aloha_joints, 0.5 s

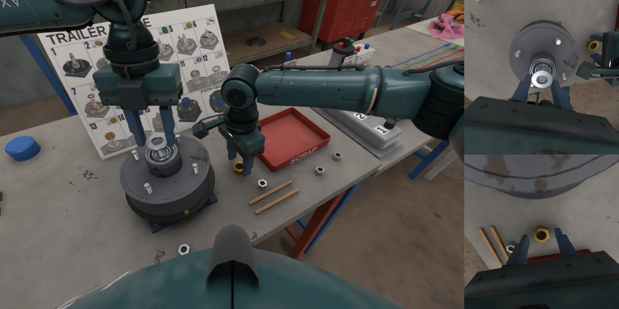R joints 86 16 -97 88 87 -82 -50, 458 -17 28, 0 0 -100, 84 54 -1, 52. L joints 109 38 -98 107 -66 92 68, 392 134 176, -16 0 -99, 0 -100 0, 41. Torso joints 366. Base. Camera 108 0 452, 66 0 -75, 0 -100 0
[1.901, 0.667, -1.716, 1.869, -1.158, 1.613, 1.181, 0.37, 1.506, 0.277, -1.693, 1.542, 1.516, -1.433, -0.872, 0.47, 0.366, 0.000, 0.000, 0.000]

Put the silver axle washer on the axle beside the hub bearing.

[1.865, 0.669, -1.736, 1.884, -1.196, 1.577, 1.185, 0.35, 1.503, 0.272, -1.724, 1.535, 1.513, -1.401, -0.872, 0.41, 0.365, 0.000, 0.000, 0.000]
